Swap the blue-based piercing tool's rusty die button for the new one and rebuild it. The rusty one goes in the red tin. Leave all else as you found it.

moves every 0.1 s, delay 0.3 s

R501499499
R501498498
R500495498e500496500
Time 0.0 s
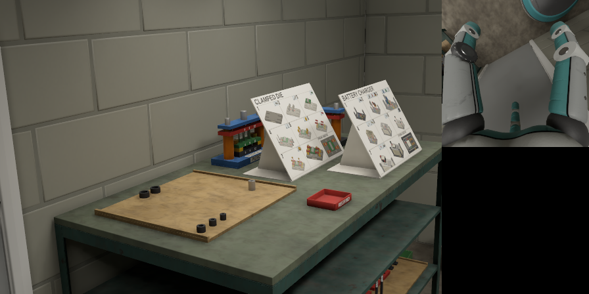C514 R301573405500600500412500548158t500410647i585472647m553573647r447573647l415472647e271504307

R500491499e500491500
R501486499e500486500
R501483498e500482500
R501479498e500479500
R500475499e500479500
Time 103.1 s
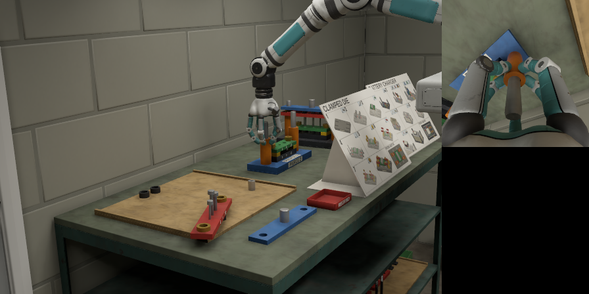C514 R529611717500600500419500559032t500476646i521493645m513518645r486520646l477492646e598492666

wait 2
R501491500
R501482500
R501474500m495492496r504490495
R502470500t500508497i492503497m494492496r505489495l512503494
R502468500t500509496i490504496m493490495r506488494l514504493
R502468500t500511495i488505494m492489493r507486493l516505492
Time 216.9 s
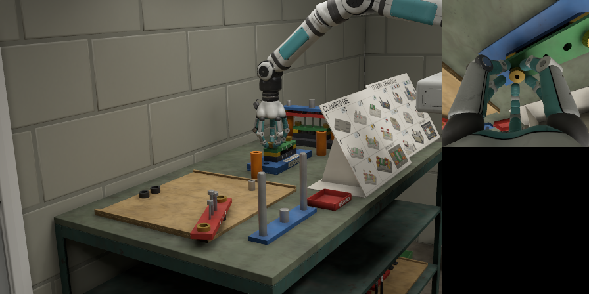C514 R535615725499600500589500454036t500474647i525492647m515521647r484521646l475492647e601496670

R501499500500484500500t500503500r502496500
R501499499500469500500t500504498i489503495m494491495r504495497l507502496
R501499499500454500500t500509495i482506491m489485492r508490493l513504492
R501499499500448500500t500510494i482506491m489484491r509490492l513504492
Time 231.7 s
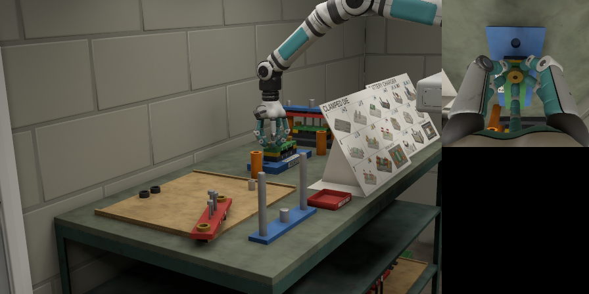C514 R536615726501600500494500600035t500475647i525492647m515521647r485521646l475492646e601496671

R501499500500484500500i496501500l504501500
R501499500500470500500t500503498i497501498m498497498r501498499l503501499
R502499500500455500500t500509495i490503494m493491494r506492495l510503494
R502499500500449500500t500514492i483505489m489485489r510486490l517506489
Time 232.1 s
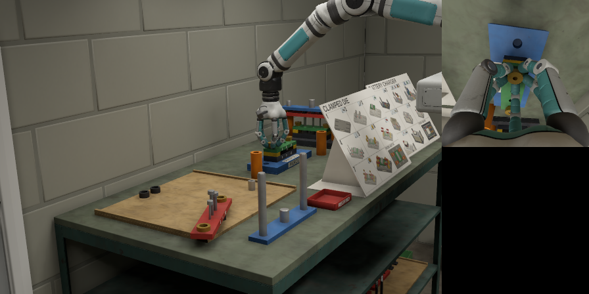C514 R535616726500600500481500598025t500480647i520494647m512516647r488517647l479493647e601496671

R501498500500448500500t500515492i481506489m488483488r511485489l519506489
R501498500500448500500
R501498500500448501500i482505490l517506490
R501498500500448501500
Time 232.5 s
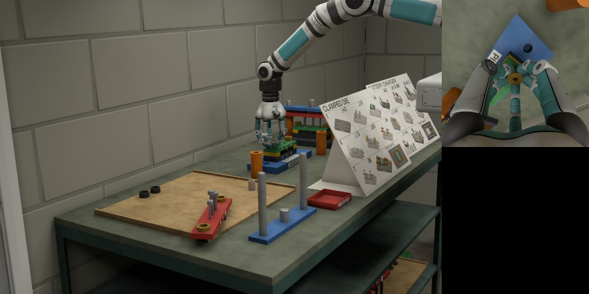C514 R536616726500600500425501566021t500482646i517495645m511515646r489516645l482494645e601497671

R501499500500448500500m487485488l517507490
R501499500500448500500
R501499500500448500500
R501498500500448500500
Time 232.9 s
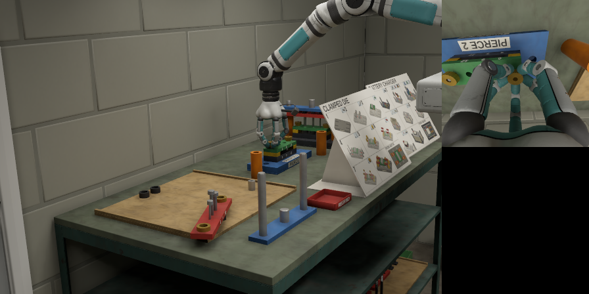C514 R536615726500600500400500494021t500482646i517495645m512515646r489516645l482493645e601496671

R501498500500448500500
R501499500500448500500
R501499500500448500500
R501499499500448500500
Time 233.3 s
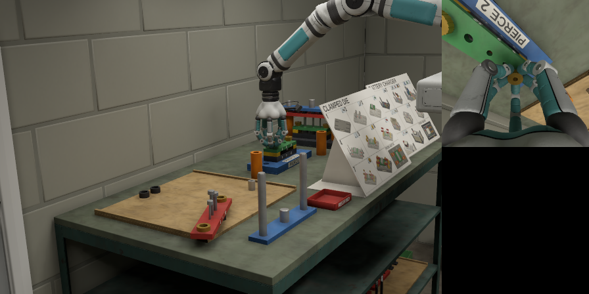C514 R536615726501600500434500425021t500482646i517495645m511515646r489516645l482494645e601497671

R501498499500448500500
R501498500500455500500
R501497500500474500500
hold
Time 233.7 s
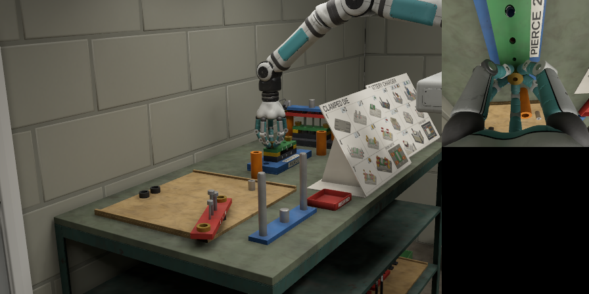C514 R536616726501600500506500400021t500482646i517495645m511515646r489515645l482494645e600497671

R502497500
R502497499
Ri482504490l517507490
R501498500
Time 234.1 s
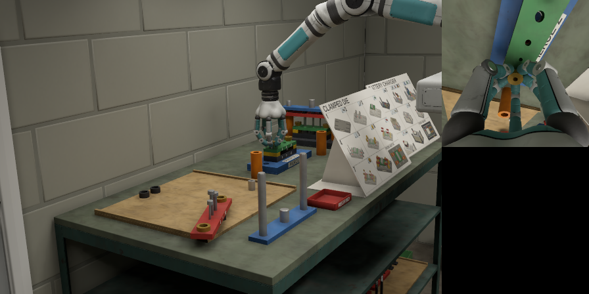C514 R536615726501600500538500408021t500482646i517495645m511515646r489516645l482494645e600496670

hold
hold
R502491499499501500500
R502483499500505500500
R505477500500517501500
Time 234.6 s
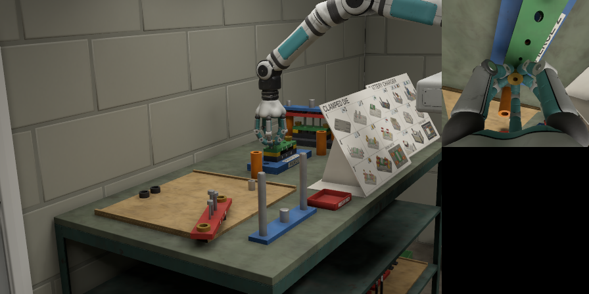C514 R536614726501600500538500407021t500482646i517495646m511515646r489516645l482494645e601496670

R510476500500530501500
R518483501500541500500
R524494500500548500500
R526502499500551500500
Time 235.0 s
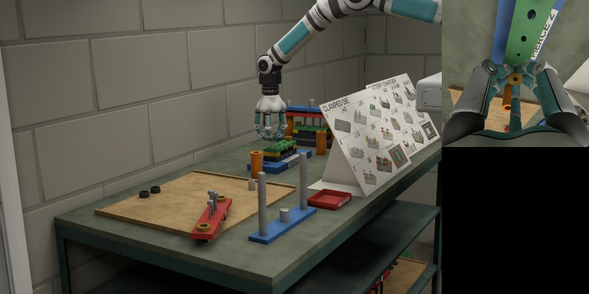C514 R536609726501600500527500404021t500482646i517495646m511515646r489516645l482494645e602491670

R524506500500551500500
R522508500500551500500
R522508500500552500500
R521507500500552500500
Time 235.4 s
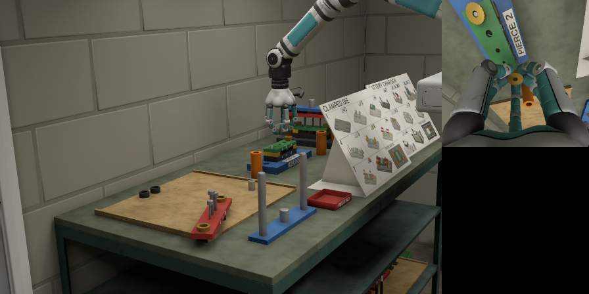C514 R545605726500600500459500409021t500482646i517495646m511515646r489516645l482494645e606483670

R521507500500552500500
R520507499500551500500i483503490m486485488l517508489
R520506499500551500500
R521506500500552501500
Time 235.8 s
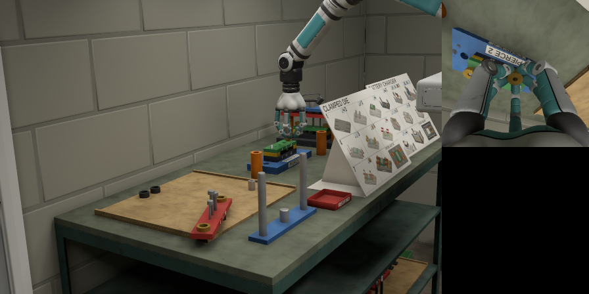C514 R554609726500600500407500464021t500482646i517495646m511515646r489516645l482494645e610480671

R521507500500552501500
R521508500499551500500
R521508500499551500500
R522509499500552500500
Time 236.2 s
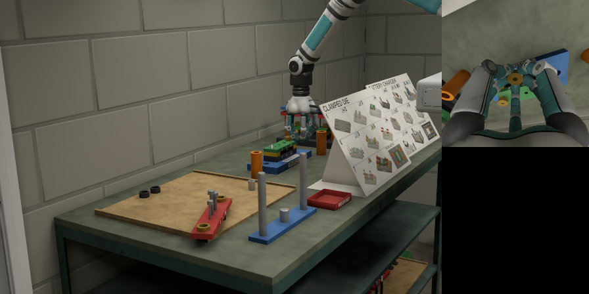C514 R563612726499600500408499540021t500482646i517495645m511515646r489516645l482494645e613478672

R522510499500552500500
R520515499500550501500
R517519500500548501500
R512522500500542500500
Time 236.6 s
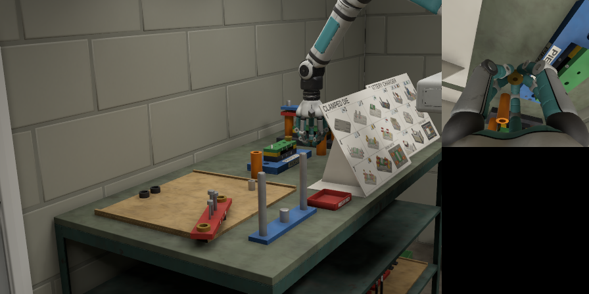C514 R572617726499600500463500593021t500482646i517495645m511515646r489516645l482494645e616477674

R507522499500533500500
R503518499500520500500
R502514499500508500500
R501507500
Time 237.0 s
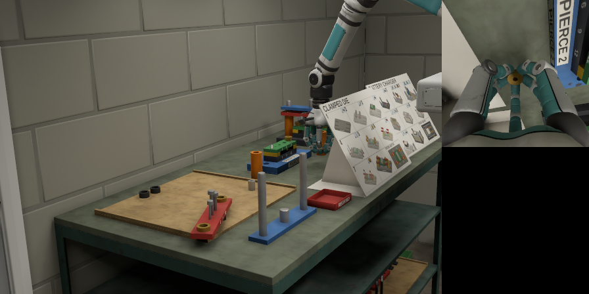C514 R579625726499600500532500595021t500482646i517495645m511515646r489516645l482494645e617480678

R501501500501501501500
hold
R501499499500500500500
hold
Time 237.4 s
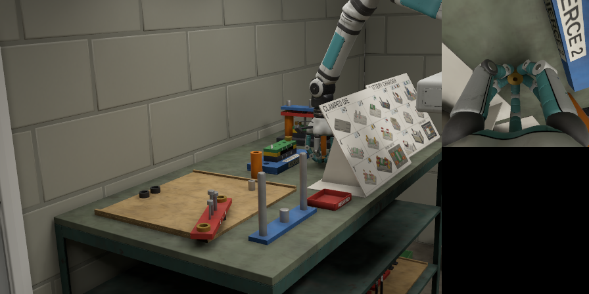C514 R579632726499600500549500587021t500482646i517495645m511515646r489516645l482494645e616485680

hold
hold
hold
R500499499
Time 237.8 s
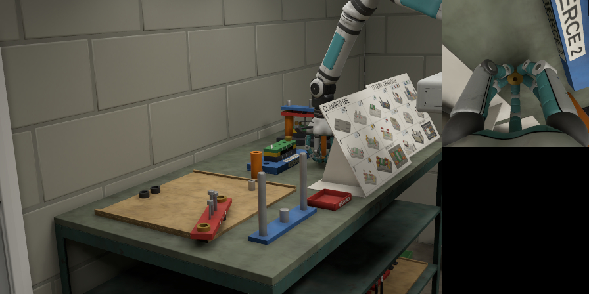C514 R579632726499600501550500587021t500482646i517495645m511515646r489516645l482494645e616485680

hold
Rm485485488r509486491
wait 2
R501503500
R501506500
